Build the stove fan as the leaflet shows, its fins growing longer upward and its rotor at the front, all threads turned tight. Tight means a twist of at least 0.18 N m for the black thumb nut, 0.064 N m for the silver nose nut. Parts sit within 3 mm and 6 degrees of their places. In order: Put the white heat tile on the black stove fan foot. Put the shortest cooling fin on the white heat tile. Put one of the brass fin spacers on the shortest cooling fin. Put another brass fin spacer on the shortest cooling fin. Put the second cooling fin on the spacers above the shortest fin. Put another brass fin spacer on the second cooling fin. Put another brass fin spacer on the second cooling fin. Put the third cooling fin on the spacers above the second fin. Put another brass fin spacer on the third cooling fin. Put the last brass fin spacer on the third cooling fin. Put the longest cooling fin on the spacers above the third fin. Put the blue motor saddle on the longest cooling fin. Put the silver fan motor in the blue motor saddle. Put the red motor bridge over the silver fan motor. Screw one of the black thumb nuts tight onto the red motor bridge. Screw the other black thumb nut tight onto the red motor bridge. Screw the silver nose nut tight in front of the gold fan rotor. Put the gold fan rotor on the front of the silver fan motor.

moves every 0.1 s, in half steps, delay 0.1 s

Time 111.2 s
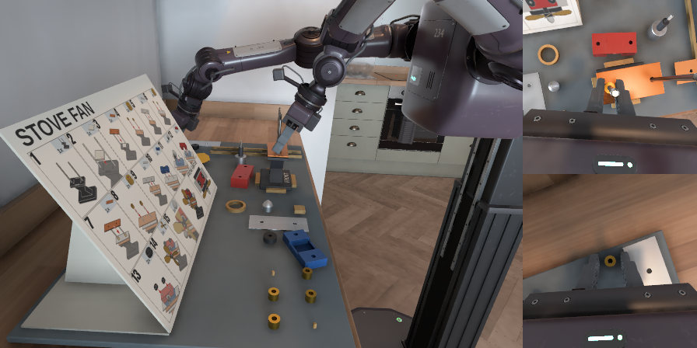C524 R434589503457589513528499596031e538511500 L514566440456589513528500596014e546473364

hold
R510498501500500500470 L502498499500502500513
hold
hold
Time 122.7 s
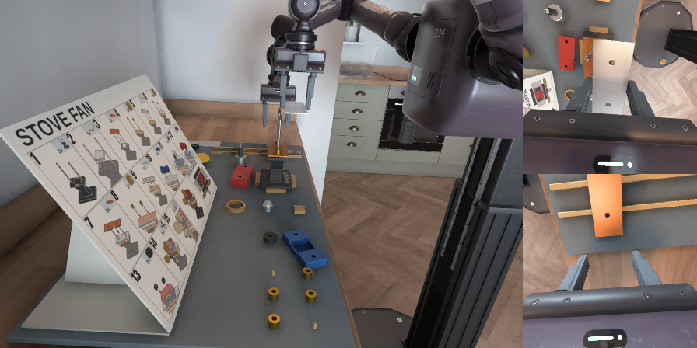C524 R517574517500600500400500503062e572478560 L523542448500600500600500496049e554453380

L490498497
L472498496
L465500498
L467504498
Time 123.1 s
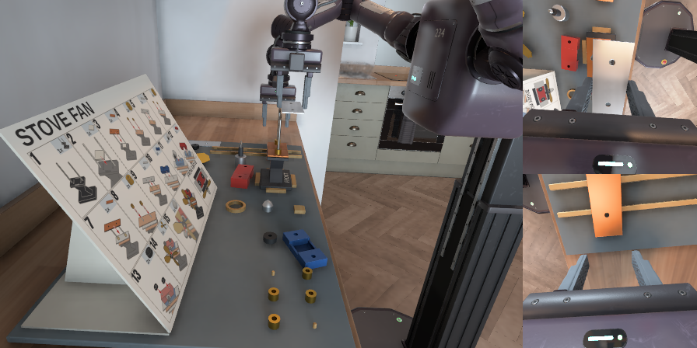C524 R517574517500600500400500503062e572478560 L521542448500600500600500496049e554454381

L479506500
L492506498
L501508498
L503510497
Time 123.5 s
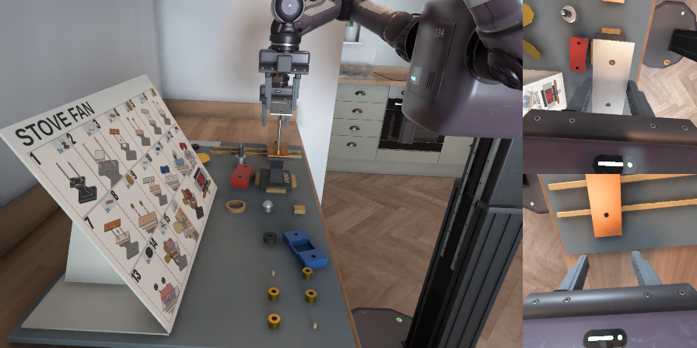C524 R517574518500600500400500503062e572478560 L515544448500600500600500496049e553455384

L503510497
hold
hold
hold
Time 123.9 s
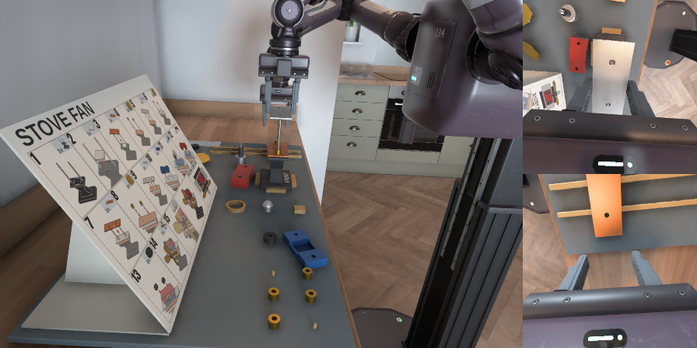C524 R517574517500600500400500503062e572478560 L515546448500600500600500496049e552456384

hold
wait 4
L502502499
L502508499
L503516497
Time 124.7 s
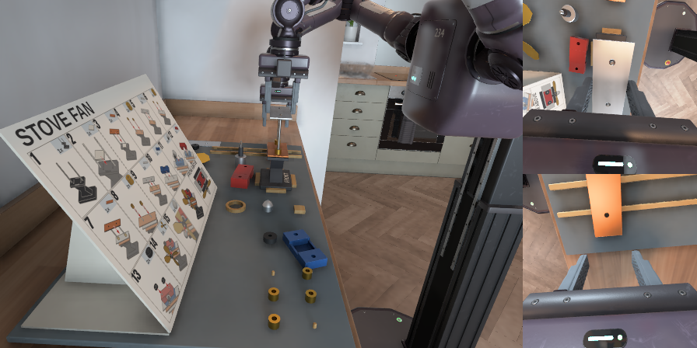C524 R517574517500600500400500503062e572478560 L515546448500600500600500496049e552456384

L503524497
L503532497
L503538497
L502544499e487518509
